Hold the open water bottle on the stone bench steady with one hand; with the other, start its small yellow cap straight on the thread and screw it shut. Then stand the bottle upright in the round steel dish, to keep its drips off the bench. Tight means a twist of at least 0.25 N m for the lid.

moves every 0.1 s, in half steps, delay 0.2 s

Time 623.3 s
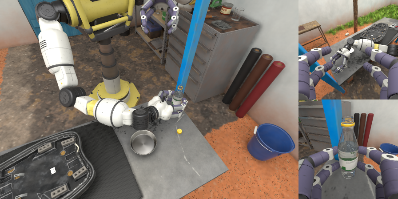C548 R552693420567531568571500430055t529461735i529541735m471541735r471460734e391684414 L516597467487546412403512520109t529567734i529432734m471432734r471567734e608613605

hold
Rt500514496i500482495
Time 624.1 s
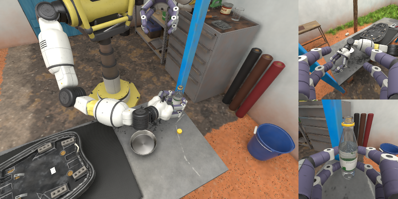C548 R552693420567531567571500429049t529463734i529538734m471538734r471462734e391684414 L516597467487546412403512520109t529567734i529432734m471432734r471567734e608613605

R465482493501512498500
R450482486500518500500 L498502499502500501500
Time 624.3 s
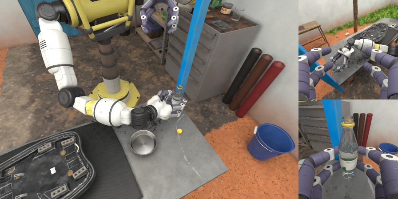C548 R550691420569531565569500427049t529463734i529538734m471538734r471463734e387686414 L516597467487546412403512520109t529567734i529432734m471432734r471567734e608613605

R437484483501522498500
R430488482501524498500
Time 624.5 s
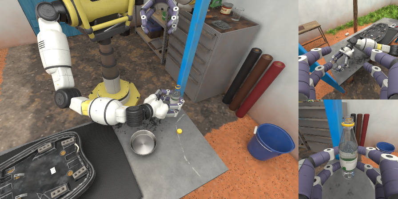C548 R545690418573532560563500423049t529463734i529538734m471538734r471463734e378689414 L516597467487547412403512521109t529567734i529432734m471432734r471567734e608613605

R427494483502524497500
R430496482502522497500
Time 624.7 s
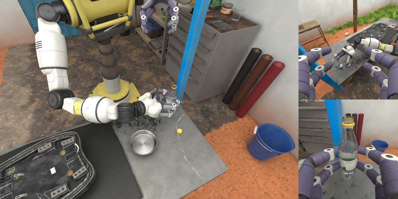C548 R538689415579533552555500416049t529463734i529538734m471538734r471463734e365692414 L516597467487547413403511521109t529567734i529432734m471432734r471567734e608613605

R431500484501520498500
R437500486501520498500
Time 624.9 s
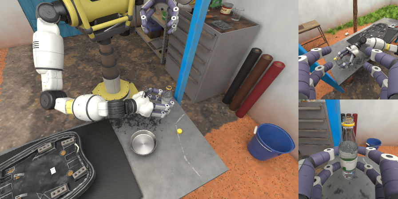C548 R530688413584532544546500411049t529463734i529538734m471538734r471463734e353695415 L516597467487547412403512521109t529567734i529432734m471432734r471567734e608613605

R442502487502518497500
R448504489502516497500e430512523
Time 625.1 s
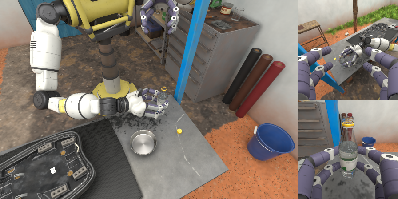C548 R523688411588532536538500408049t529463734i529538734m471538734r471463734e342696416 L516597467487547412403512521109t529567734i529432734m471432734r471567734e608613605

R453506488501516498500e438510523
R456508491500514500500
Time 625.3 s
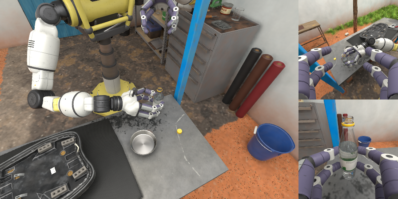C548 R516689409591531528530500405049t529463734i529538734m471538734r471463734e334697419 L516597467487547412403512521109t529567734i529432734m471432734r471567734e608613605

R463508491500512500500
R468510492500510500500
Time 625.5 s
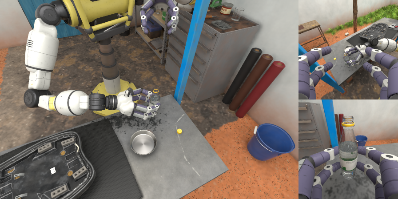C548 R512690408592531524526500403049t529463734i529538734m471538734r471463734e327697421 L516597467487547412403512521109t529567734i529432734m471432734r471567734e608613605

R474510494501508498500
R481510495501506498500
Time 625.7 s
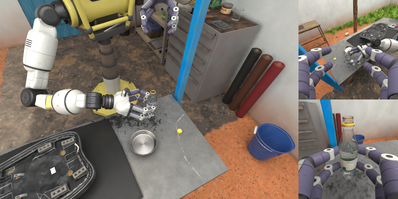C548 R509691407593531520521500402049t529463734i529538734m471538734r471463734e322697423 L516597467487547413403512521109t529567734i529432734m471432734r471567734e608613605

R487512497500504500500
R494508498500502500500
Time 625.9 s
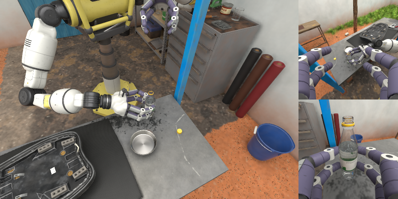C548 R506692406593531518519500402049t529463734i529538734m471538734r471463734e319698424 L516597467487547413403512521109t529567734i529432734m471432734r471567734e608613605

R496506499
hold
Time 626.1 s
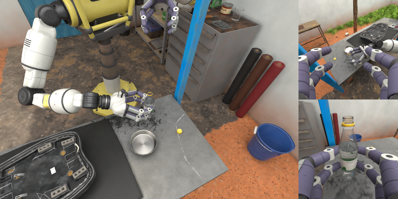C548 R506693406594531517518500402049t529463734i529538734m471538734r471463734e318698425 L516597467487547413403512521109t529567734i529432734m471432734r471567734e608613605

hold
R500502500
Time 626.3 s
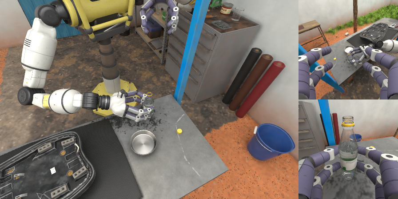C548 R506693406594531517518500402049t529463734i529538734m471538734r471463734e318698425 L516597467487547413403512520109t529567734i529432734m471432734r471567734e608613605

hold
R500498500
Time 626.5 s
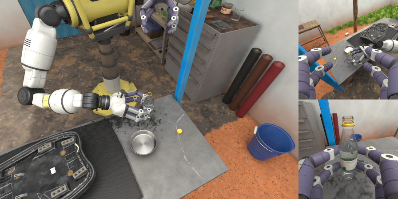C548 R506693406594531517518500402049t529463734i529538734m471538734r471463734e318698425 L516597467487547413403512520109t529567734i529432734m471432734r471567734e608613605

hold
hold
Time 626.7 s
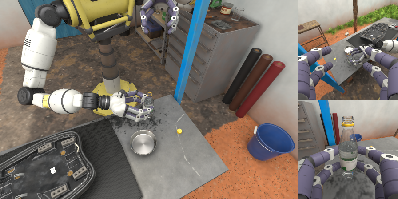C548 R505693406594531517518500402049t529463734i529538734m471538734r471463734e318698425 L516597467487547413403512520109t529567734i529432734m471432734r471567734e608613605

hold
R500500500t500510497i500485496m500485496r500514496
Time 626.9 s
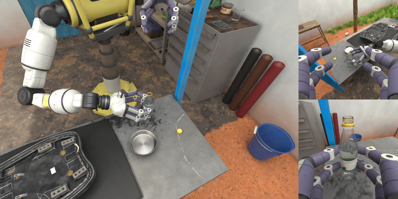C548 R505693406594531517518500402049t529463734i529538734m471538734r471463734e318698425 L516597467487547413403512520109t529567734i529432734m471432734r471567734e608613605

Rt500504499i500494499m500494499r500506499
Rt500499500i500501500m500501500r500499500
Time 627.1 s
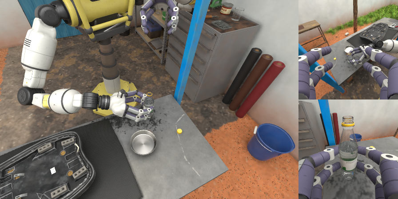C548 R505693406594531517518500402049t529463734i529538734m471538734r471463734e318698425 L516597467487547413403512520109t529567734i529432734m471432734r471567734e608613605

Rt500497500i500503500m500503500r500497500
Rt500496500i500504500m500504500r500496500
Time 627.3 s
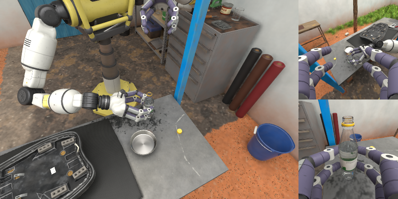C548 R505693406594531517518500402051t529462735i529539734m471539735r471461734e318698425 L516597467487547413403512520109t529567734i529432734m471432734r471567734e608613605

Rt500488500i500512500m500511500r500488500
Rt500488500i500512500m500511500r500488500
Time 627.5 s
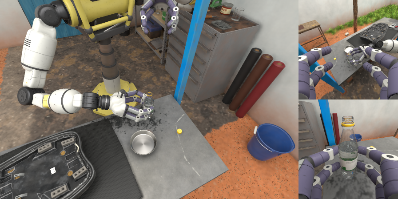C548 R506693406594531517518500402056t529460735i529541734m471541735r471459734e318698425 L516597467487547413403512520109t529567734i529432734m471432734r471567734e608613605

Rt500492500i500507500m500507500r500493500
Rt500499500
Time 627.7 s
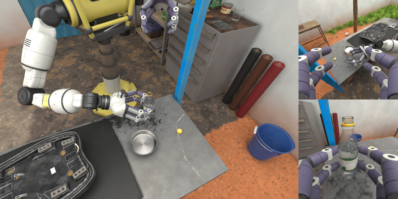C548 R505693406594531517518500402073t529451735i529549735m471549735r471451734e318698425 L516597467487547413403512520109t529567734i529432734m471432734r471567734e608613605

Ri500499500
hold
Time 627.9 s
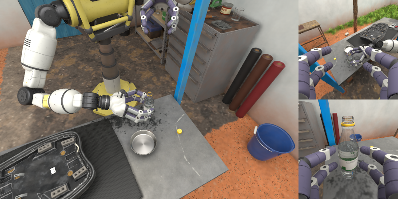C548 R505693406594531517518500402077t529449735i529551734m471551735r471449734e318698425 L516597467487547413403512520109t529567734i529432734m471432734r471567734e608613605

hold
Rt500498501i500501501m500501501r500499501
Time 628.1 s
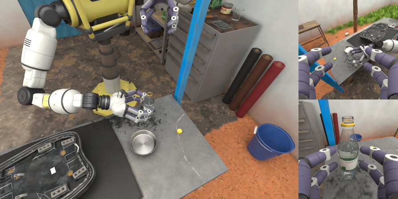C548 R505693406594531517518500402076t529450735i529551735m471551735r471449734e318698425 L516597467487547413403512520109t529567734i529432734m471432734r471567734e608613605

Rt500485504i500515504m500515504r500485504
Rt500462505i500537505m500537505r500463505
Rt500446501i500548501m500555500r500452501
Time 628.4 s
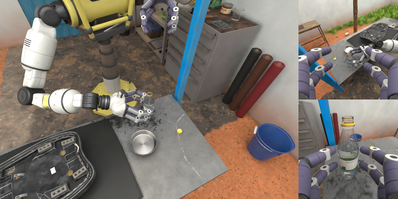C548 R505693406594531517518500402083t529446736i529554736m471554736r471446736e318698425 L516597467487547413403512520109t529567734i529432734m471432734r471567734e608613605

Rt500450496i500545497m500545497r500455497
Rt500472495i500533495m500532495r500467495
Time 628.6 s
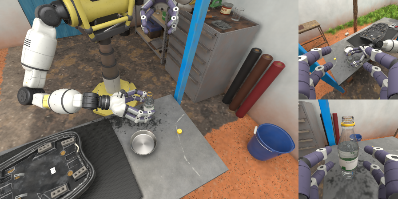C548 R505693406594531517518500402146t529413740i529584740m471585740r471416740e318698425 L516597467487547413403512520109t529567734i529432734m471432734r471567734e608613605

hold
Rt500496499m500507498
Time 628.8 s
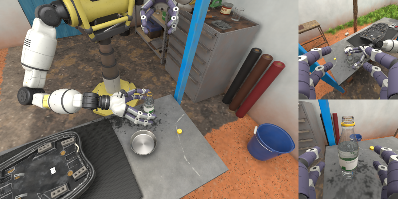C548 R505693406594531517518500402197t529386736i529609737m471610737r471391737e318698425 L516597467487547413403512520109t529567734i529432734m471432734r471567734e608613605

hold
Rt500499499
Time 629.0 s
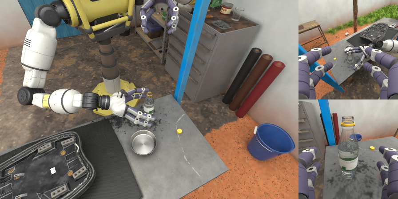C548 R505693406594531517518500402202t529384735i529616735m471617735r471384735e318698425 L516597467487547413403512520109t529567734i529432734m471432734r471567734e608613605

Rt500508500i500496500m500495500r500504500
R501492498504498501500t500513500i500488500m500488500r500511500 L495504496500502500500
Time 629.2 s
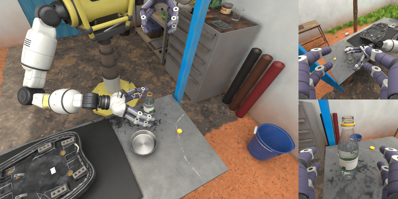C548 R505693406594531517518500402202t529382735i529616735m471617735r471384735e318698425 L516597467487547413403512520109t529567734i529432734m471432734r471567734e608613605

R502480497512494504500t500512500m500489500r500511500 L489508494
R503464493518490509500t500508499i500490499m500490499r500510499 L483514489500504500500
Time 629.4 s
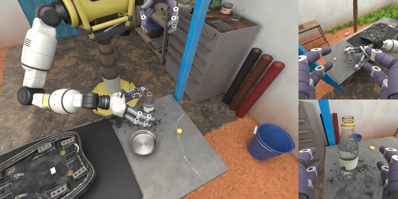C548 R506693406593531518518501402195t529390735i529611735m471611735r471389735e318698425 L515597467487547413403512521109t529567734i529432734m471432734r471567734e608613605

R506450489526484513500t500505499i500490499m500489499r500510499 L477518484502506501500
R508440486530482517500t500505500i500490500m500489500r500510500 L472528478502508501500
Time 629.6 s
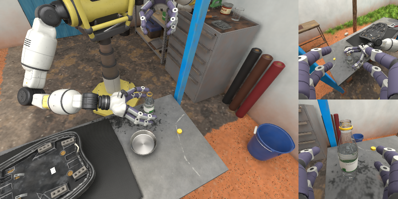C548 R506689406592532523521509403181t529397735i529604735m471604735r471396735e321696421 L514599466486547413403512522109t529567734i529432734m471432734r471567734e608614603

R510438485534482522500t500506500i500489500m500488500r500512500 L466536473502508501500
R511438486533482526500t500508500i500488500m500488500r500512500 L462540470502510501500
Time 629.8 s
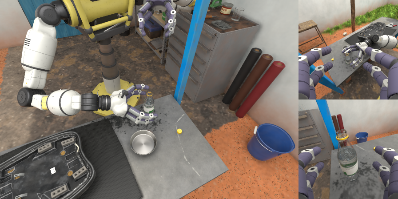C548 R506683405588534533527521406171t529400734i529597735m471596734r471403735e327691415 L510601463483548414404511525110t529567734i529432734m471432734r471567734e607616600

R514444486532482531500t500508500i500489500m500488500r500511500 L465544467502510501500
R517448485529484534500t500508500i500489500m500488500r500512500 L467548464500508503500
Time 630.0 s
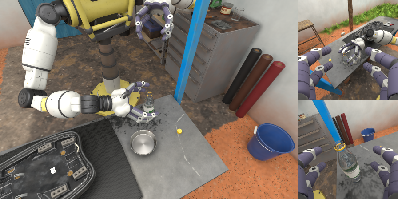C548 R507675403581537546530540413156t529406734i529588735m471587734r471412735e335686408 L505607459479549415405511529110t529567734i529432734m471432734r471567734e606619596

R518456484526488538500t500508500i500488500m500488500r500512500 L470550463500508503500
R518462484523490542500t500509500i500488500m500488500r500512500 L473552463500508503500
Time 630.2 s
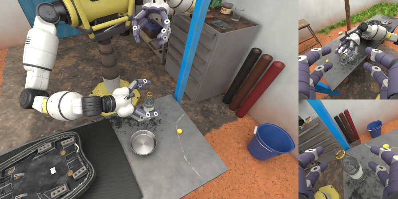C548 R508671402575540553530550419148t529410734i529583735m471582734r471417735e344679402 L502611456477549416406510531110t529567734i529432734m471432734r471567734e605622592

R522464482520492542500t500509500i500488500m500488500r500512500 L479554463
R525470482516496544500t500510500i500488500m500488500r500512500 L483558463499504504500
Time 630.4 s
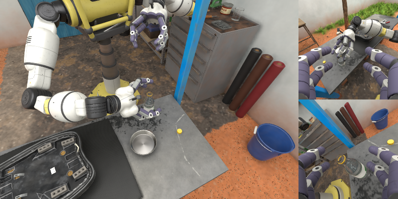C548 R510667401566545560525562426135t529415734i529576735m471574734r471425735e354671397 L499617452474549417406509534110t529567734i529432734m471432734r471567734e603626589

R527476483514498547500t500510500i500488500m500488500r500512500 L486556463
R530480485508500547500t500510500i500488500m500488500r500512500 L493558464498502503500
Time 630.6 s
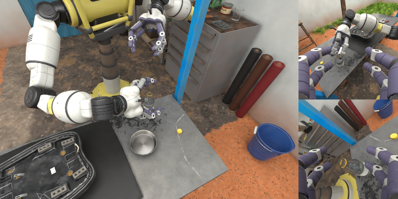C548 R512664399557550565515571432122t529421734i529569735m471567734r471432735e365663393 L497623447473549417407508536110t529567734i529432734m471432734r471567734e601631587

R531486484504502549500t500510500i500488500m500488500r500512500 L496560466496502505500
R535490485501506550500t500512500i500488500m500488499r500512500 L502562468496500505500
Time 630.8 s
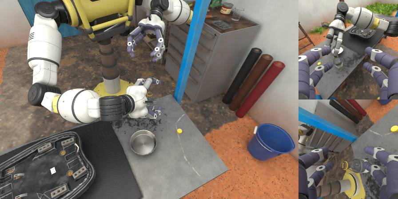C548 R514662398547556569503577436108t529428734i529561735m471560734r471439735e376654390 L495629443471549417407507536110t529567734i529432734m471432734r471567734e600636585

R539498483496508550500t500512501i500488494m500488492r500512494 L507564469496498505500e488548511
R538506484490510548500t500512500i500488486m500488485r500512486 L508562471496498505500
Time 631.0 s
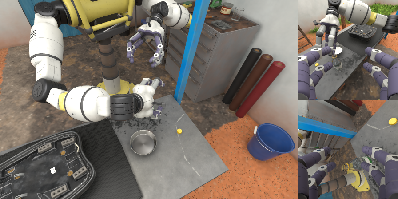C548 R518661396537562570487578438094t529435734i529554735m471553734r471446735e387645390 L496636440470547417407506537110t529567734i529432734m471432734r471567734e598642585

R544508487487512548500t500512500i500487478m500487478r500513478 L512564472495496503500
R546516488484514546500t500512492i500490482m500491484r500510482e598408525 L517566472493496505500
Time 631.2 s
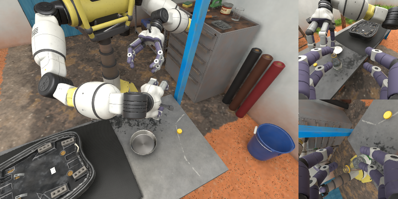C548 R521662394527568568472573438077t529443735i529545729m471544727r471455728e398636391 L496642436470546416407505536110t529567734i529432734m471432734r471567734e597646586

R546522488481516543500t500512486i500496490m500497491r500503490e592412532 L520566475493494505500
R547526486475520541500t500511482i500498497m500499498r500502497 L522564479493494505500
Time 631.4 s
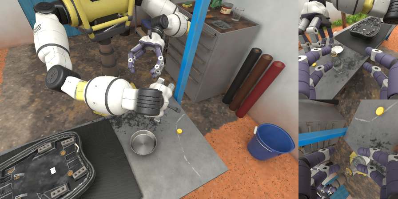C548 R525664392518574565457565437061t529451733i529537714m471536713r471463714e410626394 L498649433471544415406504535110t529567734i529432734m471432734r471567734e595652588

R550534489472522539500t500511488i500499499m500499499r500501499 L523566480495494503500
R552540490468522533500t500506501i500495498m500494498r500505498 L525564484493494505500
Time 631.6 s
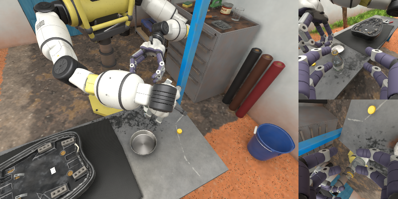C548 R530666391509580559443553437052t529459721i529536711m471535711r471464711e421617399 L500656430472542414406504533110t529567734i529432734m471432734r471567734e593658591

R550546489463524530500t500499501i500499500m500499500r500501500 L526564487493492505500
R553552488462526526500t500500493m500501500 L529564490493492505500
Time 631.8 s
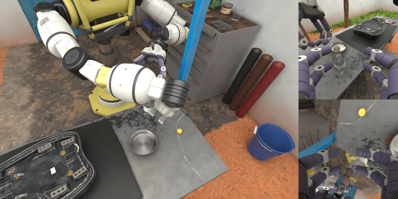C548 R534671389503586551432539438044t529465717i529534710m471534710r471466710e431612406 L502663428472540413405503531110t529567734i529432734m471432734r471567734e591663594

R550558489461524520500t500502492i500499500m500499500r500501500 L526558493495492503500
R548562487460524514500t500502494i500501500m500502501r500499500 L524554496495492503500
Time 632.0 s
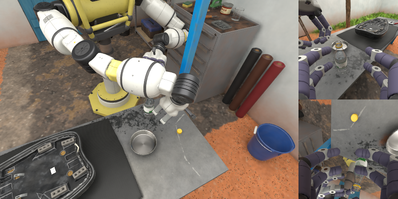C548 R539676388498591541422524442045t529463717i529534710m471533710r471466710e440608413 L505670427474537411404501529110t529567734i529432734m471432734r471567734e589669597

R547564489460524509500 L521546499493494502500
R540564488463522501500 L518542499494496501500
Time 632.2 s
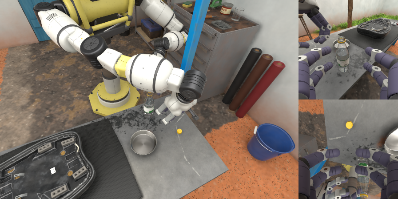C548 R544682386495596529416511447043t529465712i529533710m471533710r471467710e445608419 L507675426475536410404501526110t529567734i529432734m471432734r471567734e587674600

R533562491467516497500m500501500 L517538501496496502500
R524552489475512493500 L512530502498496503500
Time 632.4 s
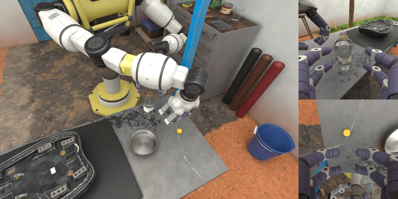C548 R548689385494598516411502454044t529465711i529534710m471534711r471466710e446610420 L510680426476533409403501525110t529567734i529432734m471432734r471567734e585677603

R519542492482508491500 L507522503496496502500e489518517
R512532494486504492500 L506518502e493512512
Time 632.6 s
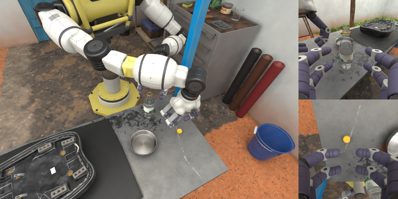C548 R551694383496600507409499458044t529465711i529534710m471535711r471465710e444613418 L511683426477532408403500524110t529567734i529432734m471432734r471567734e584680606

R507522498492502494500 L504512501
R503512500 L504506501500498500500
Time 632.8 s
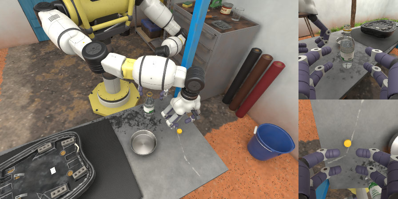C548 R552698382498600501408499460044t529465711i529534710m471535711r471465710e441616415 L511685426478531408403500523110t529567734i529432734m471432734r471567734e583681607

hold
R500502500
